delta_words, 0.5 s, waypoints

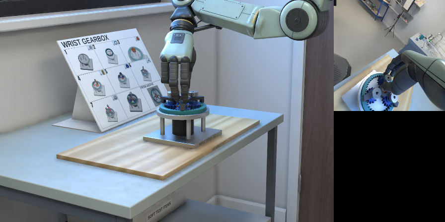R 38 305 1439, 0 100 -1, -27 -1 -96, 29, tips 19 32 149, 31 80 150, 8 80 149, -13 49 80. Camera 451, 0 24 97, 100 2 0

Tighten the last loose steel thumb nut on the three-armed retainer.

R right 0 cw 5 close 25t501509500i500493500m500495500r500500500
